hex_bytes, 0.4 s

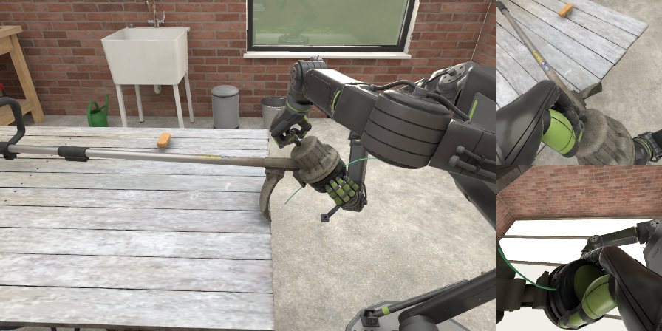R 203 507 759, -66 -75 5, 11 -15 -98, 96, tips 14 -8 124, 21 104 125, 4 102 126, -12 100 122, -28 96 107. L 129 409 778, 44 89 16, 83 -33 -46, 0, tips 21 -44 80, 18 -48 125, 6 -43 74, -10 -40 66, -22 -39 60. Camera 620, 0 52 85, 100 0 0

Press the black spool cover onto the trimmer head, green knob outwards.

7F58018748008008002928248497F181F7CA7FD7E68307F57EA83C8018008008007FD817837800800800FFF800800800800800800800800800800800800800800800
